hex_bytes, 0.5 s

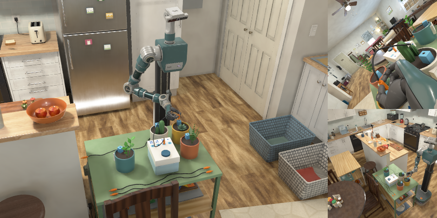R 133 1203 1794, 83 18 -53, -53 -4 -85, 1, tips 18 35 106, 19 57 107, 7 45 62, -11 43 55, -22 42 51. Base. Camera 1374, 1 54 84, 100 -2 0

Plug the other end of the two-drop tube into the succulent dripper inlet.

7B381785F7FE7F67F9FFF800800800800800800800800800800800800800800800800800800
